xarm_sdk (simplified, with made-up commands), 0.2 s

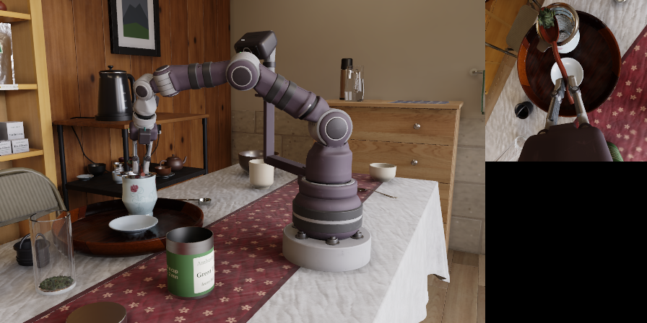R 339 -206 159, 8 -45 -89, -100 -3 -7, 8. Camera 380 727 339, -27 -94 -19, -96 28 0
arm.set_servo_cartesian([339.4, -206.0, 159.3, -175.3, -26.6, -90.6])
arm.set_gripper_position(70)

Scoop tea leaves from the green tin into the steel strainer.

arm.set_servo_cartesian([341.3, -206.5, 160.3, -167.9, -24.5, -95.2])
arm.set_gripper_position(4)
